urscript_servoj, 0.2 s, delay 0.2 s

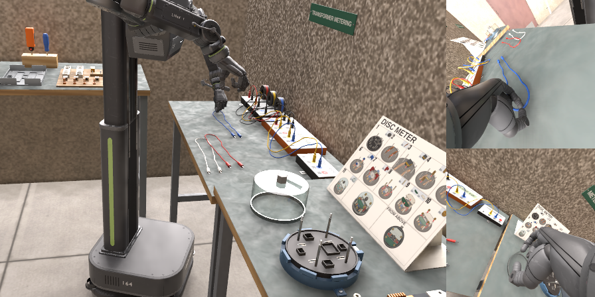R joints 21 112 -32 135 74 -37 39, 396 -341 352, 0 0 -100, 98 17 0, 12, tips 14 22 91, 14 57 92, 5 37 62, -8 34 55, -18 33 50. L joints 2 80 -67 80 165 -35 -138, 234 449 4, 0 0 -100, -40 91 0, 0, tips 15 -31 90, 16 -43 91, 6 -38 53, -9 -36 47, -18 -35 42. Torso joints 864. Base. Camera 539 -1632 731, -11 91 -40, 98 16 8
servoj([0.3723, 1.9494, -0.5548, 2.3626, 1.2980, -0.6504, 0.6820]) # right
rq_move(217) # right
set_thumb([0.014, 0.022, 0.091]) # right
set_index([0.014, 0.057, 0.092]) # right
set_middle([0.005, 0.037, 0.062]) # right
set_ring([-0.008, 0.034, 0.055]) # right
set_little([-0.018, 0.033, 0.050]) # right
servoj([0.0355, 1.3962, -1.1657, 1.3904, 2.8806, -0.6177, -2.4038]) # left
rq_move(255) # left
set_thumb([0.015, -0.031, 0.090]) # left
set_index([0.016, -0.043, 0.091]) # left
set_middle([0.006, -0.038, 0.053]) # left
set_ring([-0.009, -0.036, 0.047]) # left
set_little([-0.018, -0.035, 0.042]) # left
set_torso([0.864])
set_base([0.000, 0.000, 0.0000])

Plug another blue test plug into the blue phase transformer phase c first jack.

rq_move(218) # right
set_thumb([0.014, 0.021, 0.091]) # right
set_index([0.015, 0.057, 0.092]) # right
set_ring([-0.008, 0.033, 0.055]) # right
servoj([0.0303, 1.4006, -1.1628, 1.4016, 2.8799, -0.6083, -2.4036]) # left
rq_move(253) # left
set_thumb([0.016, -0.042, 0.085]) # left
set_index([0.018, -0.034, 0.085]) # left
set_ring([-0.009, -0.035, 0.047]) # left
set_little([-0.018, -0.034, 0.043]) # left
